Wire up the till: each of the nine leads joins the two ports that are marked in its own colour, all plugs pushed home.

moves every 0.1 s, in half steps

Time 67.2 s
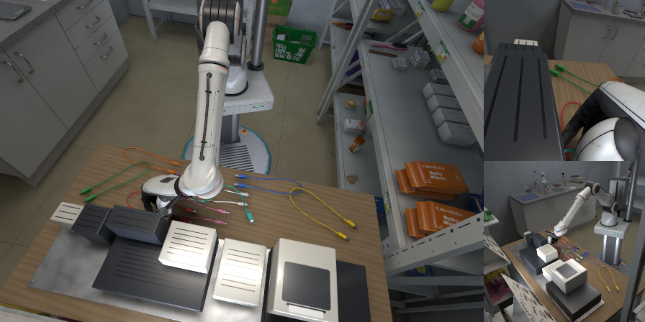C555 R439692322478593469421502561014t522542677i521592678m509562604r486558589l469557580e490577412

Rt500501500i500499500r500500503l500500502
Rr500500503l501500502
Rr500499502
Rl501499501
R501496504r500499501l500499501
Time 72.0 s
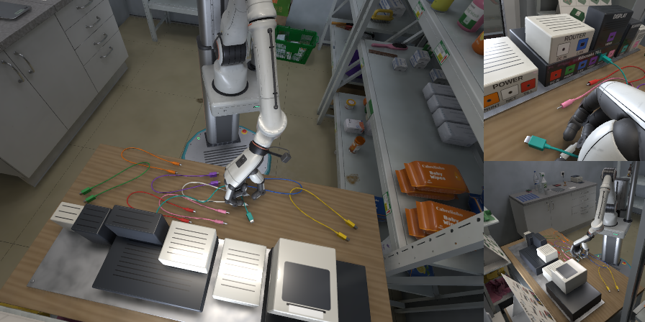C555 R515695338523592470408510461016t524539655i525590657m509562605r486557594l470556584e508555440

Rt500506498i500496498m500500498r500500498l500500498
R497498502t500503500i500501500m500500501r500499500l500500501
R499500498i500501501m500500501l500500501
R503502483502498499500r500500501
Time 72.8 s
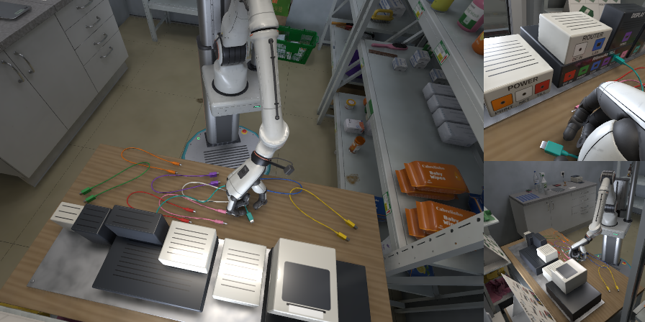C555 R517698330524593472409511459013t524542655i525591657m509562606r486557594l470556585e510560433

R502532492501498502500
R501522502
R501510502
R499504503
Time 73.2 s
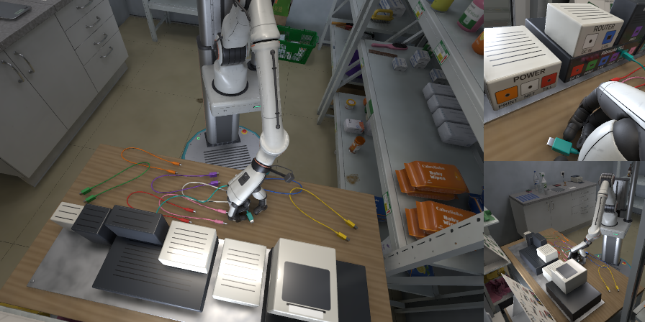C555 R518703329523593473410511458013t524542655i525591657m509562606r486557594l470556585e511563429

R499504503
hold
Ri499501500
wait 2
R498502504t500503500i500498501
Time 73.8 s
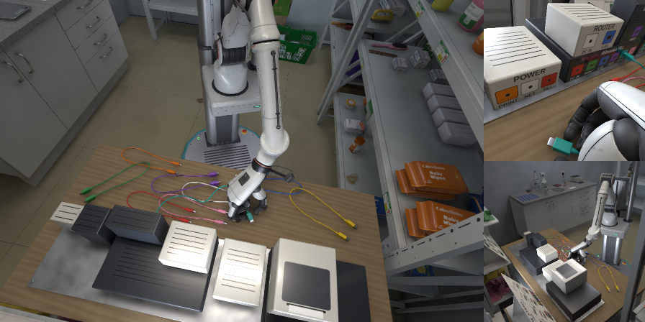C555 R518703328523593473410510458013t524542655i525591656m509562606r486557594l470556585e511563429

Rt500505500i500496501
Rt500505500
Ri500495500
Rt500502500i500495500
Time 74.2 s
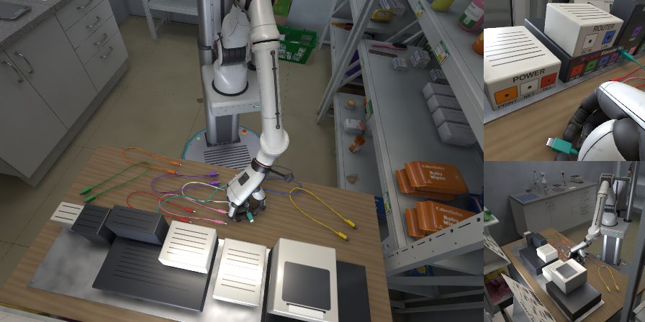C555 R518703328523593473410510458006t524547655i525587656m509562605r486557594l470556585e511563429

Rt500502500
Rt500503500i500496501
Rt500501499i500498499
Rt501506496i501493496m500500496r500501497l501500497
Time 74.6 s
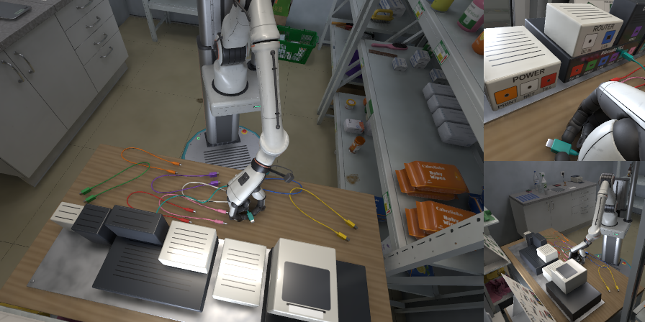C555 R518703329523593473410510458003t524548655i525584657m509562605r486557594l470556585e511563429

Rt502511494i503488494m500499495r500500496l501501496
Rt502513494i502488494r500500496
Ri502487494m500500495r500500496l501501496
Rm500500495r500500496
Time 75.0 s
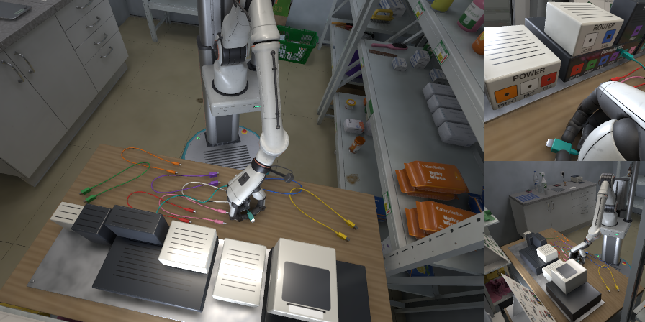C555 R518704329523593473410511458001t525550653i526583656m509561600r486557589l470557580e511563429

Rt501513495r500500496l501501497
Rm500500496r500501496l500501497
R498496501t502516494i503484492m500500496r500501496l500501497
R498476501t503523488i505477486m500500496r499501496l500501497
